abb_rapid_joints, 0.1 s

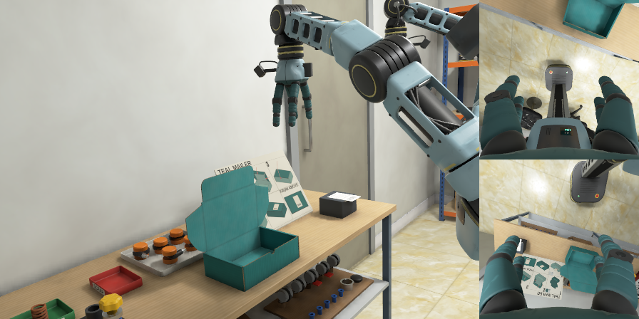R joints 21 142 9 91 -35 115 98, 280 -381 540, 0 0 -100, 0 100 0, 112, tips 19 -66 131, 19 66 131, -19 66 131, -19 -66 131. L joints 142 -10 -129 37 -25 109 -51, 470 -2 498, 0 0 -100, 0 -100 0, 112, tips 19 66 131, 19 -66 131, -19 -66 131, -19 66 131. Torso joints 710. Base. Camera 152 926 607, 44 -87 -20, -90 -44 -7
T_ROB_R: MoveAbsJ [21.1,141.9,8.5,91.5,-34.7,115.0,98.4], vmax, fine, tool0;
T_ROB_R: g_MoveTo 111.7;
T_ROB_R: Set_thumb [18.6,-65.8,131.2];
T_ROB_R: Set_index [18.6,65.7,131.2];
T_ROB_R: Set_middle [-18.6,65.7,131.2];
T_ROB_R: Set_ring [-18.6,-65.7,131.2];
T_ROB_L: MoveAbsJ [141.9,-9.8,-129.1,37.2,-24.6,108.6,-50.9], vmax, fine, tool0;
T_ROB_L: g_MoveTo 111.7;
T_ROB_L: Set_thumb [18.6,66.1,131.0];
T_ROB_L: Set_index [18.6,-66.1,131.0];
T_ROB_L: Set_middle [-18.6,-66.1,131.0];
T_ROB_L: Set_ring [-18.6,66.1,131.0];
Set_torso [709.6];
Set_base [0.0,0.0,0.0];

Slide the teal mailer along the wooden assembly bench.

T_ROB_R: MoveAbsJ [20.9,141.9,8.5,91.3,-34.7,115.0,98.3], vmax, fine, tool0;
T_ROB_L: MoveAbsJ [141.6,-10.1,-129.1,36.6,-24.6,108.9,-51.0], vmax, fine, tool0;
Set_base [26.6,4.4,-4.2];
